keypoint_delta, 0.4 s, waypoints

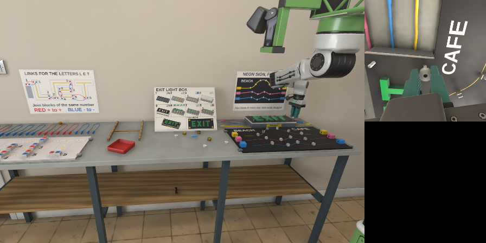R 808 452 1329, 0 100 0, 38 0 -93, 19. Base. Camera 537, 1 36 93, 100 -2 0

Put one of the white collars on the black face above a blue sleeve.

R500510500507501482493501518 B500500500
